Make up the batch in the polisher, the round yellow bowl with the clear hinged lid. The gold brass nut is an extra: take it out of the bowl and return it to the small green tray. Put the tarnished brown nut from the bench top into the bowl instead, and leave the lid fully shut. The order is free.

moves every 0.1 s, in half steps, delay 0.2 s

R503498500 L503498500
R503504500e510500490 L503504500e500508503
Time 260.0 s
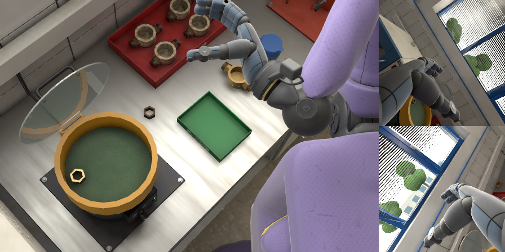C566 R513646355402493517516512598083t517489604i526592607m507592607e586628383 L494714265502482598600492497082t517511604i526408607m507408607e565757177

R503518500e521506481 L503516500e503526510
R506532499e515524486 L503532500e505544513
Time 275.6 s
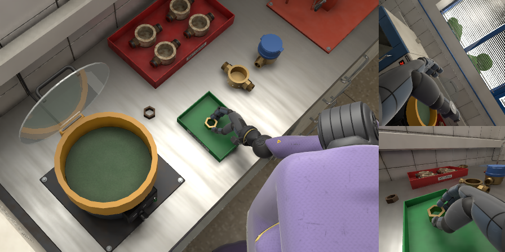C566 R541847406429570512505489599025t519522605i526563607m507563607e628776360 L494729265502483598600491497082t517511604i526408607m507408607e566775182

Rt500497500i500503500m500503500
Rt500495500i500505500m500505500
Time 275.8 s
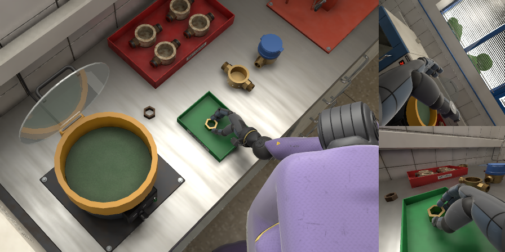C566 R541849406429570512505489599026t518521605i526563607m507563607e627777359 L494729265502483598600491497082t517511604i526408607m507408607e566775182

Rt499491500i500508500m500508500
Ri500507500m500504500
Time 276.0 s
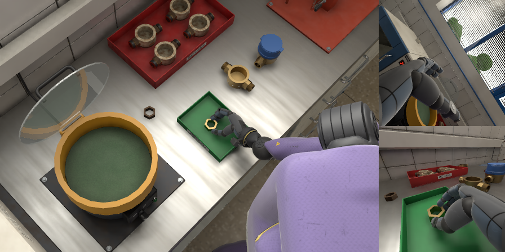C566 R541849406429570512505489599030t518519605i526565607m507565607e627777359 L494729265502482598600491497082t517511604i526408607m507408607e566775182

hold
Ri500499500
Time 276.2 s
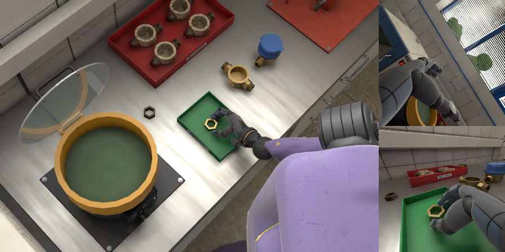C566 R541849406429570512505489599040t518514605i526570607m507570607e627777359 L494729265502482598600491497082t517511604i526408607m507408607e566775182

R500496500t499496500i500501500m500501500
R500490500
R497480500t500495500i500503500m500503500
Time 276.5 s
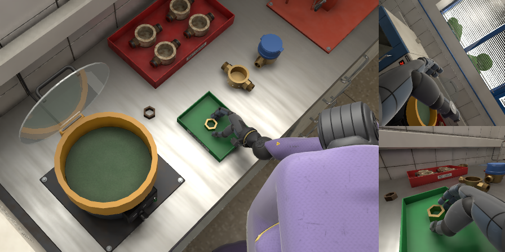C566 R541849406429570512505489599042t517512605i526570607m507570607e627777359 L494729265502482598600491497082t517511604i526408607m507408607e566775182

R486468502t500497500i500503500m500503500
R472458505499502502500t500495500i500505500m500505500
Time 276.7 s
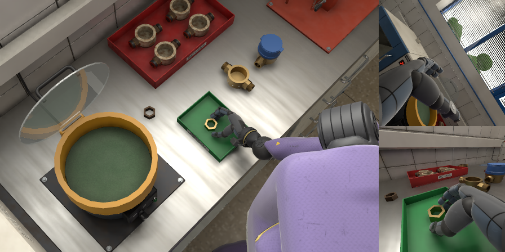C566 R541847406429570512505489599046t517510605i526571607m507571607e628776360 L494729265502482598600491497082t517511604i526408607m507408607e566775182

R454454509499504502500
R436452511502506501500e469508527
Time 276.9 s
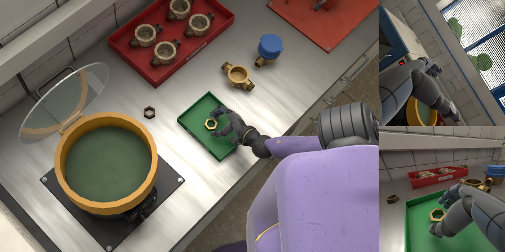C566 R539844407429570512506489599050t517508605i526573607m507573607e628776361 L494729265502482598600491497082t517511604i526408607m507408607e566775182

R420458512502508501500e449516528
R412466517499508502500e433522519
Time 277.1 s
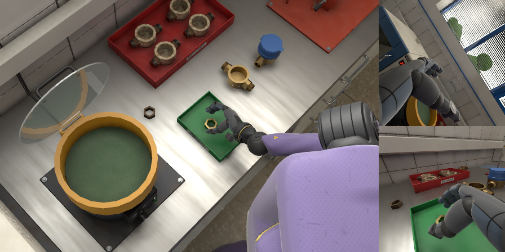C566 R533839408429569513508489599055t517505605i526576607m507576607e625777364 L494729265502482598600491497082t517511604i526408607m507408607e566775182

R411476518499508502500e423524512
R414486515502508501500e417522507
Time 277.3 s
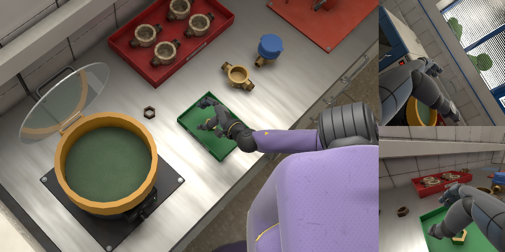C566 R523835410429569516511489599056t517504605i526576607m507576607e618779366 L494729265502483598600491497082t517511604i526408607m507408607e566775182

R428496513502508501500e423516502
R442502513500506503500
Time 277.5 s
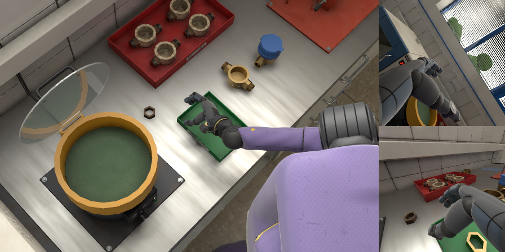C566 R513833412429569517514489598056t517504605i526576607m507576607e608782366 L494729265502483598600491497082t517511604i526408607m507408607e566775182

R460504508
R478504504500502500500
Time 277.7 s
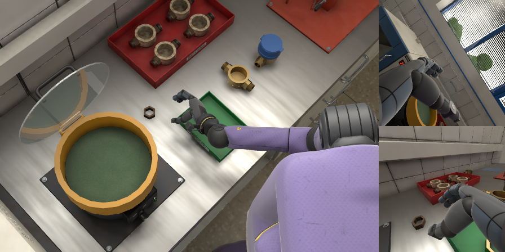C566 R505833413429568520517489598056t517504605i526576607m507576607e601783366 L494729265502483598600491497082t517511604i526408607m507408607e566775182

R492502501
hold
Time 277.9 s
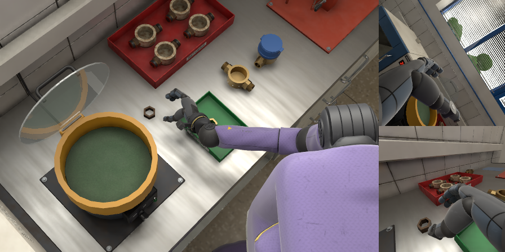C566 R501834414429568520517489598056t517504605i526576607m507576607e597783366 L494729265502483598600491497082t517511604i526408607m507408607e566775182

hold
R494504501
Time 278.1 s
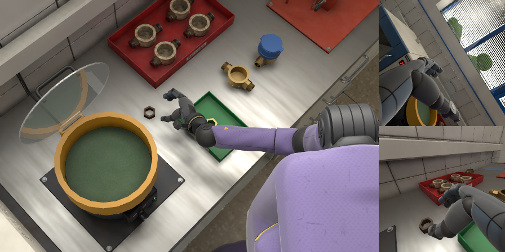C566 R501834414430568521518489598056t517504605i526576607m507576607e597783366 L494729265502483598600491497082t517511604i526408607m507408607e567775182

R486512502500502500500t500502500
R475524504t500508500i500495500m500498500
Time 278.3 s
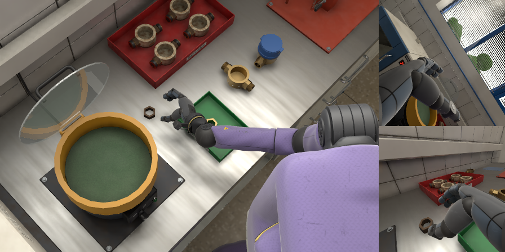C566 R500834414430568521518489598056t517504605i526576607m507576607e596784366 L494729265502483598600491497082t517511604i526408607m507408607e567775182

R467534509502504501500t500502500i500499500m500500499
R463540511t500510500i500493500m500496500
